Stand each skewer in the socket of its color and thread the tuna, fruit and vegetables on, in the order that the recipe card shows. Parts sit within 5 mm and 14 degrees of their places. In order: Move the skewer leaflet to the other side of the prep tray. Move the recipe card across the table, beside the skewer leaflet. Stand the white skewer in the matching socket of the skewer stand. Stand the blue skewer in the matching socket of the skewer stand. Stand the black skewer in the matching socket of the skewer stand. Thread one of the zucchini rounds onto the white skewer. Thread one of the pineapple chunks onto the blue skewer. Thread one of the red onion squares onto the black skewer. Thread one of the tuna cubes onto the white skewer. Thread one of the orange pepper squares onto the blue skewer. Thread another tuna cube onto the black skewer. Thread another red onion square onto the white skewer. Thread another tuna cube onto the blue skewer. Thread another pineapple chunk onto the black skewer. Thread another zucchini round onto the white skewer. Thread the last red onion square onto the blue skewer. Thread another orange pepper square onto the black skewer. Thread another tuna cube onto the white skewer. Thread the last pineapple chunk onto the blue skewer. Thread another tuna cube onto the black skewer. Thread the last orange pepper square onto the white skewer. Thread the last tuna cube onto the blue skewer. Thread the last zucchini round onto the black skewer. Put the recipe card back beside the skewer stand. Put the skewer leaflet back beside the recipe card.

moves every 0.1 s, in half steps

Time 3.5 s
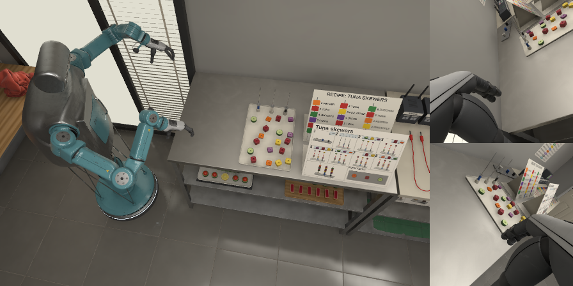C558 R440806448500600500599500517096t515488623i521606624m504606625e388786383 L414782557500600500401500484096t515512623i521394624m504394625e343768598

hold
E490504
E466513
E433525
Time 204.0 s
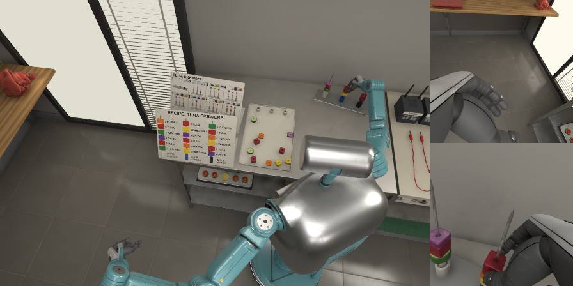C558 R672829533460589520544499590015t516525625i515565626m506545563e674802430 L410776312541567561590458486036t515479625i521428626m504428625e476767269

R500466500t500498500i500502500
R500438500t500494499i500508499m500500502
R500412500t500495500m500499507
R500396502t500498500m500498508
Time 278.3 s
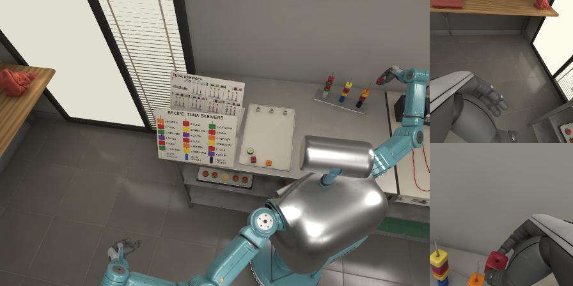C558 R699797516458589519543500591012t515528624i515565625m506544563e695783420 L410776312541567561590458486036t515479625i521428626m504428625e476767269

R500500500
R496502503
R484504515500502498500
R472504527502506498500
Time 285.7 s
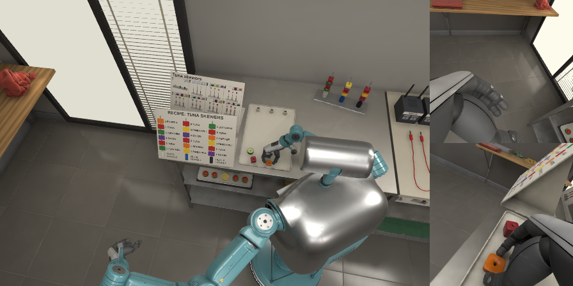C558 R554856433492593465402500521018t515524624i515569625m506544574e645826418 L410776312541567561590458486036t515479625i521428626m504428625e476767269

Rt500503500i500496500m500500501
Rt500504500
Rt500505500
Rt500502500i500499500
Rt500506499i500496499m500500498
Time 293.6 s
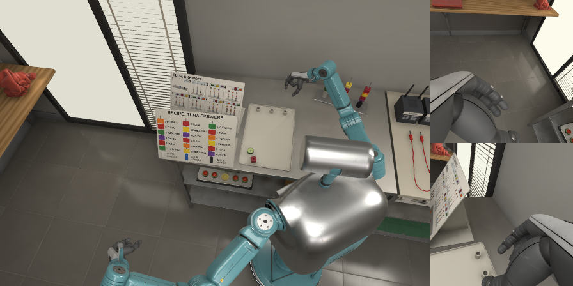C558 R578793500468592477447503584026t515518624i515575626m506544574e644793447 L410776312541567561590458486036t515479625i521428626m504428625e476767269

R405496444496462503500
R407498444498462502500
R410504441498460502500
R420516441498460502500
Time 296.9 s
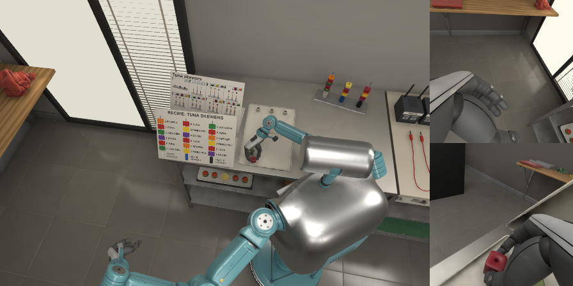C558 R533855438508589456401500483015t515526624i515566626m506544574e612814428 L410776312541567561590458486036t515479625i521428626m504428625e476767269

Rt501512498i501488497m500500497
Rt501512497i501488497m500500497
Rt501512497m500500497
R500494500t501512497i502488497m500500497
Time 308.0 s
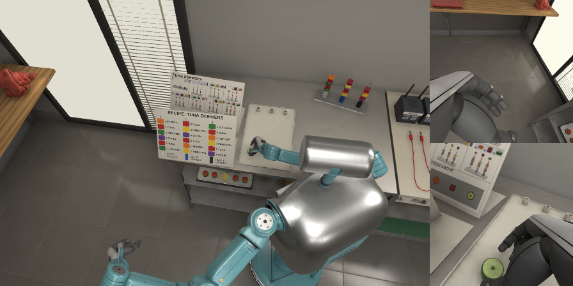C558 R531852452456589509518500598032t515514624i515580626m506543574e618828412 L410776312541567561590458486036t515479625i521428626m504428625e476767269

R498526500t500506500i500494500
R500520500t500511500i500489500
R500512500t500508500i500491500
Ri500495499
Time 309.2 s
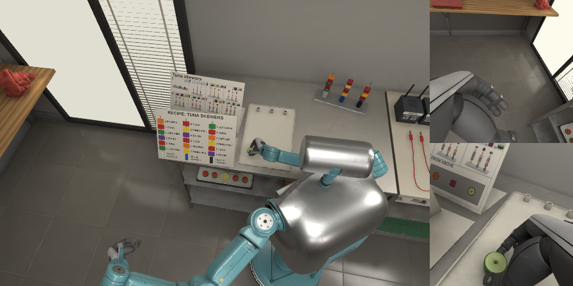C558 R531854452456589509518500598019t515523624i516569625m506544567e618829410 L410776312541567561590458486036t515479625i521428626m504428625e476767269

R513454504e505492517
R528446509500504500500e513494518
R560454520500508500500
R587464531500512500500t501506499m500501499
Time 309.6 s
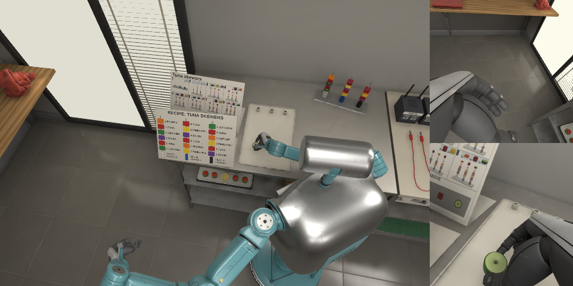C558 R540844454456589510522499598019t515523624i516569625m506544566e622828414 L410776312541567561590458486036t515479625i521428626m504428625e476767269

R600472537500514500500t501507498i500494499
R600470537500514500500t501508498i501493499m500501498e570498516
R600472537498514498500t501509498i501491498e570494516
R600472539500514498500t501510498i501490498m500500498e569490512
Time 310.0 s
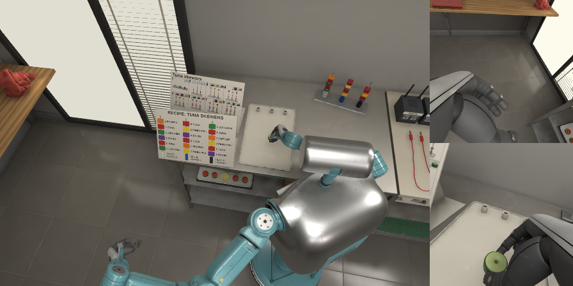C558 R561838463457589514532500595018t515524624i516569625m506545564e637828417 L410776312541567562590458486036t515479625i521428626m504428625e476767269

R600472537500514500500t501511498i501489498e568490508
R600470537500514500500t500507499i500493499e568486508
R600472537500514498500t500503499i500496499e568484506
R600470537500514498500m500500501e567480502
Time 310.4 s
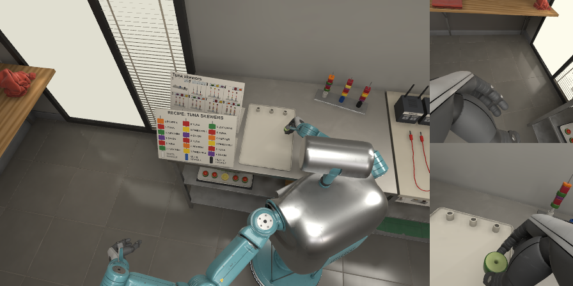C558 R583832471459589519541500591019t515523624i515569625m506545563e651825418 L410776312541567562590458486036t515479625i521428626m504428625e476767269

R600472537500514500500m500500502e569478500
R600470537500514500500t500505500
R600470537500514500500
R600470537500514500500
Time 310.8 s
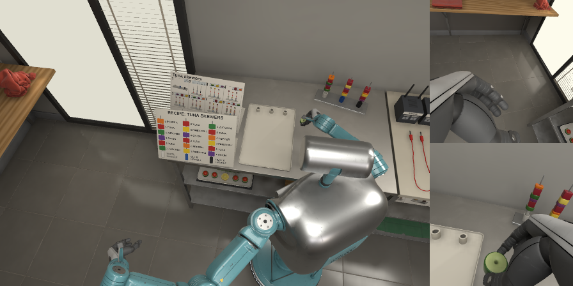C558 R604825479460589522550500587019t515523624i515569625m506545565e666820417 L410776312541567562590458486036t515479625i521428626m504428625e476767269

R600472537500514498500e563466491
R600472537500514498500e559464491
R600470537500514500500
R600470537500514500500
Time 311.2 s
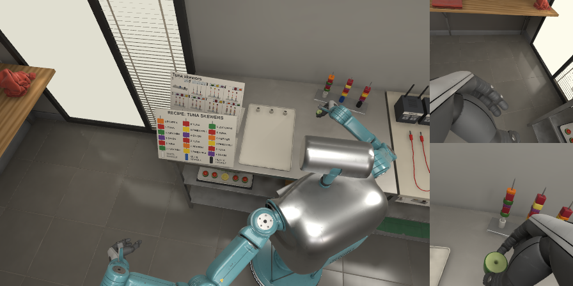C558 R622820485462589525557501582019t515523625i515570625m506545565e678813415 L410776312541567561590458486036t515479625i521428626m504428625e476767269

R600470537502514498500
R600470537502514498500
R600472537500514500500
R600472537500514500500e529474493
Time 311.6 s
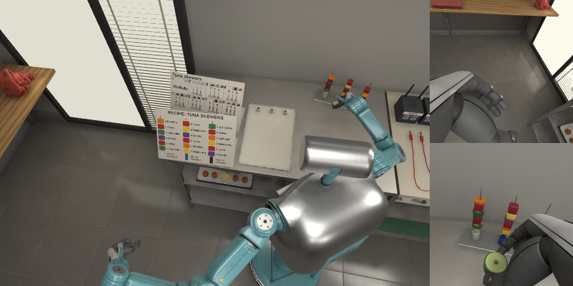C558 R644814493465589529565500576019t515523625i515570625m506545565e686808412 L410776312541567562590458486036t515479625i521428626m504428625e476767269

R600472537500514500500e526474495
R600470537500514500500e520474500
R600470537500516500500e517476503
R600470537502516498500t500505499e514474508
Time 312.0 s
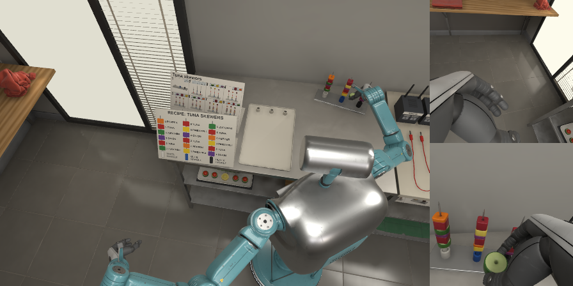C558 R668807503469589533573501568019t515523625i515570625m506545565e690803412 L410776312541567561590458486036t515479625i521428626m504428625e476767269

R598470537502514498500e514472510
R598470537502514500500t500507498i501494499e512468512
R596472536500514500500t500508498i501493499m500500499e511464516
R589474533500512500500t500509498i501491499m500500498e511464514
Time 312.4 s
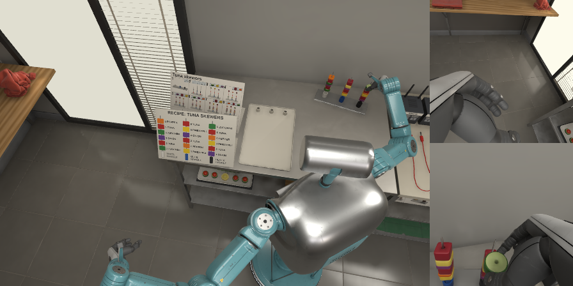C558 R686802509471589535579501562018t515524624i515570625m506545565e693796415 L410776312541567561590458486036t515479625i521428626m504428625e476767269

R565482523502510498500t501510498i502490498
R541488515502508498500t501511498i501488498
R520494509i501489497
R507496503t501507499i501493499
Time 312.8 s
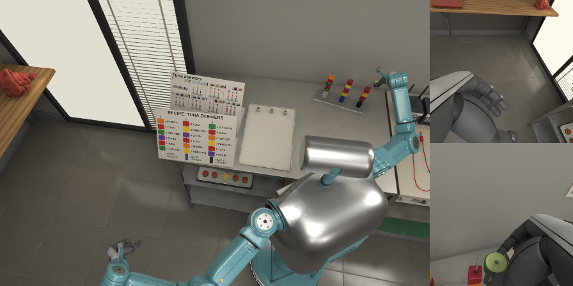C558 R696799513474589537582500557018t514524624i515569625m506545563e694791417 L410776312541567561590458486036t515479625i521428626m504428625e476767269

Rt501504499i501496499
Rm500500501
Rm500500502
R496502511
R490504532
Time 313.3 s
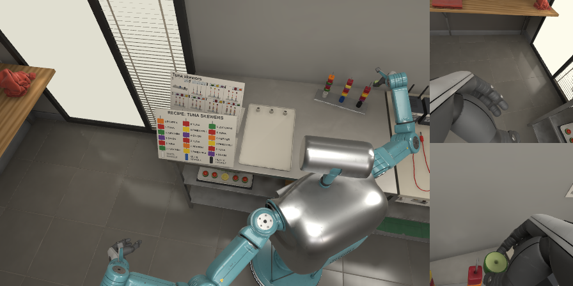C558 R696799514474589537582500557019t515524624i515570625m506545565e694791417 L410776312541567561590458486036t515479625i521428626m504428625e476767269

R485506543
R489506539
R492508524t501506499i501494499
R497512509t500505499i500495499m500500499
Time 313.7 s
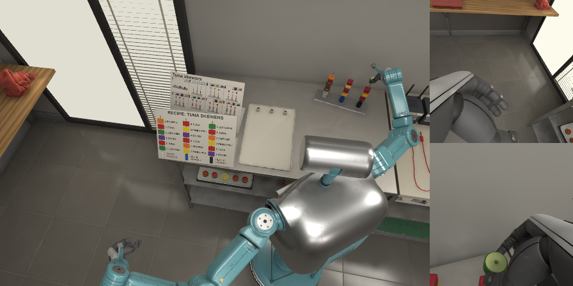C558 R694800521474589537582500557019t515524624i516570625m506545565e692787422 L410776312541567561590458486036t515479625i521428626m504428625e476767269

R498518502i500496499
R500520500m500500501
R500538500m500500501
R500564500t501504499
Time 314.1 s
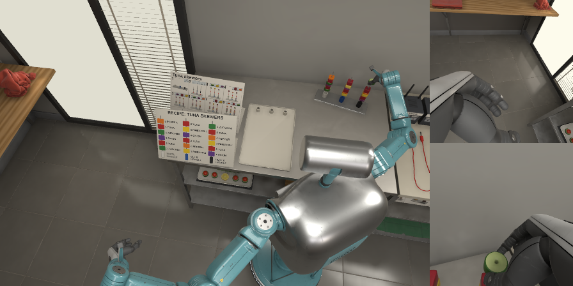C558 R693804522474589537582500557018t515524624i515570625m506545565e691790421 L410776312541567561590458486036t515479625i521428626m504428625e476767269

R500566500
R500542500
R500516500
hold
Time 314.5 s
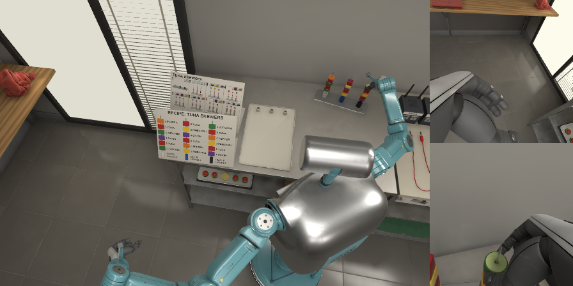C558 R693815522474589537582500557019t515524624i515570625m506545565e690795419 L410776312541567561590458486036t515479625i521428626m504428625e476767269

hold
R500498500t500503500i501497500
Rt500501500i500499500
R500496500t500499500i500501500e504494499
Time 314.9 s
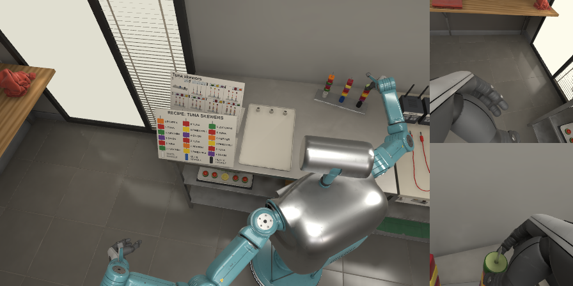C558 R693815522474589537582500557020t515523624i515571625m506545565e690795419 L410776312541567561590458486036t515479625i521428626m504428625e476767269

R500494500t500499500i500501500e504492501
R500484500t500498500i500502500e505488503
R500470502t500497500i500502500
R498442502t500495500i500505500m500500501
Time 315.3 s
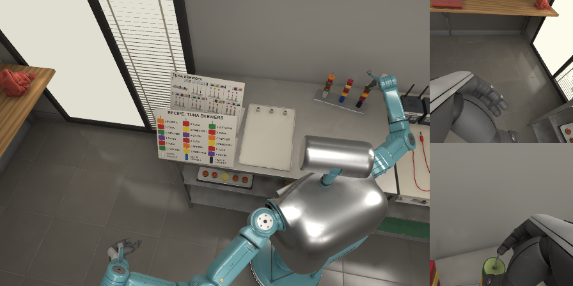C558 R693810522474589537582500557023t515521624i515573625m506545565e691792420 L410776312541567561590458486036t515479625i521428626m504428625e476767269

R499418504i500505500m500499505
R500402502t500496500m500500506
R500402502m500500506
R500420500500498500500m500500504
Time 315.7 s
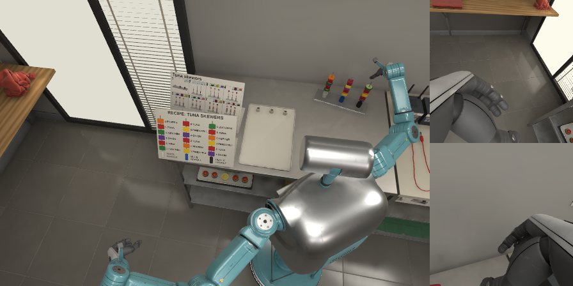C558 R693793522474589537582500557029t515516624i515577625m506544571e692783425 L410776312541567561590458486036t515479625i521428626m504428625e476767269

R500446500
R500474500m500500502
R500490502m500500501
hold
